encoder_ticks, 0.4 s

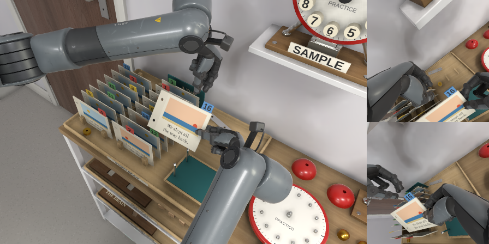R joints 22 15 0 99 64 -80 66, 614 -91 193, -17 97 -20, 82 2 -57, 0, tips 16 41 123, 24 55 125, 6 54 124, -13 42 57. L joints 78 15 -49 60 52 -95 57, 678 -25 257, -34 -3 -94, -93 -11 34, 12, tips 17 -33 123, 25 -62 125, 6 -61 124, -13 -40 62. Torso joints 638. Base. Camera 252 -339 727, 50 43 -75, 67 -74 2
2299,2224,2047,3173,2779,1142,2797,0,16,41,123,24,55,125,6,54,124,-13,42,57,2938,2219,1494,2728,2640,964,2696,12,17,-33,123,25,-62,125,6,-61,124,-13,-40,62,638,0,0,2048

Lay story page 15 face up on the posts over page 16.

2336,2269,2055,3135,2796,1022,2929,0,22,70,107,23,37,117,6,40,116,-13,41,57,2764,2388,1446,3001,2464,1088,2772,12,17,-32,124,25,-61,125,6,-62,124,-13,-40,67,638,0,0,2048
